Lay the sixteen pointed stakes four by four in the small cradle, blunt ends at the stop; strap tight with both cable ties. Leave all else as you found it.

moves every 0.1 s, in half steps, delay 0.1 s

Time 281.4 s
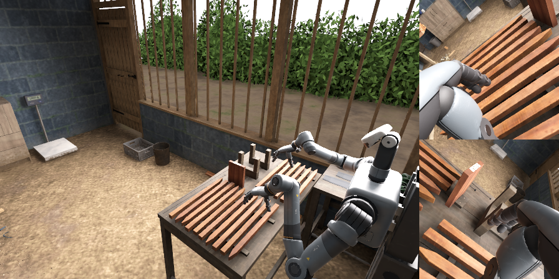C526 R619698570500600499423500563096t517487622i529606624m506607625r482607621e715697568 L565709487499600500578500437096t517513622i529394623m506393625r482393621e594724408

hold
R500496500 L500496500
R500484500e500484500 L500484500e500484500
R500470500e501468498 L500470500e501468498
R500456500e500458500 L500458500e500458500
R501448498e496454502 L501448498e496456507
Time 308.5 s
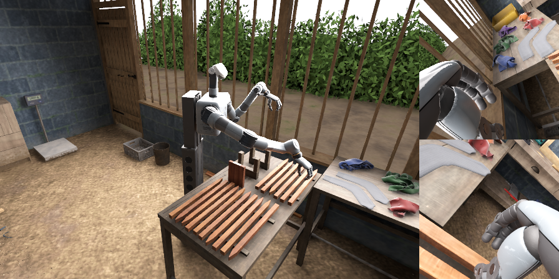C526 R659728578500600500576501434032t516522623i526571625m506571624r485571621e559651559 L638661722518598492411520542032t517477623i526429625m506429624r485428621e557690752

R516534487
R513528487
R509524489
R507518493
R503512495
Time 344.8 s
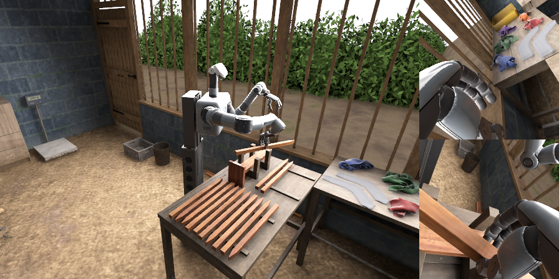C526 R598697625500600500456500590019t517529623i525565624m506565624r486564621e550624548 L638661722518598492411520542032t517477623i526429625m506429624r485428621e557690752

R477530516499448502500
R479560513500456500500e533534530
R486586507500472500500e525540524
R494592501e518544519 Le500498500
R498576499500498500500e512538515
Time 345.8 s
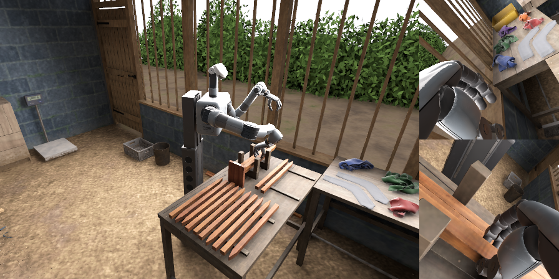C526 R593722629500600500422500563019t517529623i525565624m506564624r486564621e560638557 L638661722518598492411520542032t517477623i526429625m506429624r485428621e557690752

R504512498500498500500
R505526496500496500500
R503528492
R502520489498498499500
R500510493
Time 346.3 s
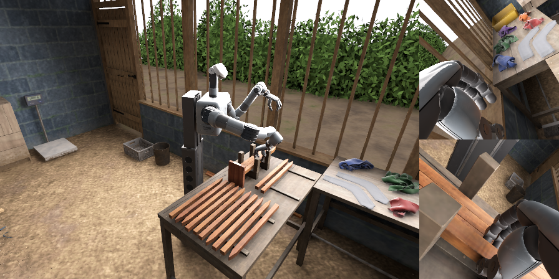C526 R594726628500600500421500562019t517529623i525565624m506564624r486564621e560641558 L638661722518598492411520542032t517477623i526429625m506429624r485428621e557690752

hold
R499500497
hold
R501502498t501525491i499485495m500493497r500495498
Rt500509498i500495499m500497499r500498499
R501502498501500503500t500499500i500501500m500501500r500501500
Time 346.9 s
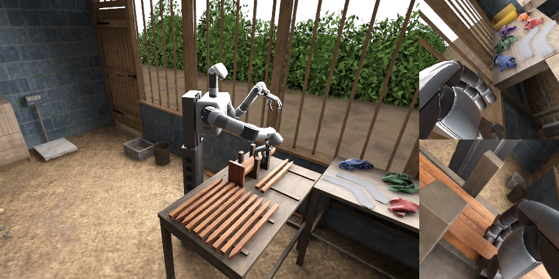C526 R593728627500600500421500561019t517529623i525565624m506565624r486564621e560642558 L638661723518598492411520542032t517477623i526429625m506429624r485428621e557690752

R499502497504500508500t500499500i500501500
R498504499510500514500t500499500i500502500m500502500r500502500
R499506502517502521500t500499500i500502500m500502500r500503500
R499508502523502527500t500495500i500504500m500504500r499506500e505536518
R497512501525500531500i500503500m500504500e510544528
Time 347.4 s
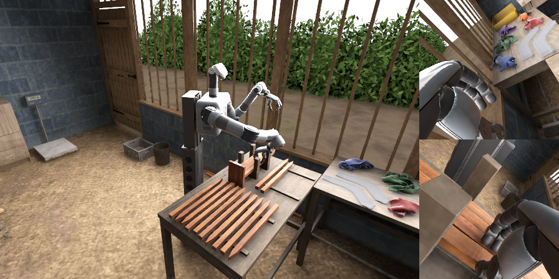C526 R593729627489599507422487561024t517527623i525567624m506567624r486566621e561646560 L638661722518598492411520542032t517477623i526429625m506429624r485428621e557690752

R500512500525500534500e508550534
R500512500523500530500i500501500e508544534
R501508498517500521500
R505504496
R507496493498500499500t500502500
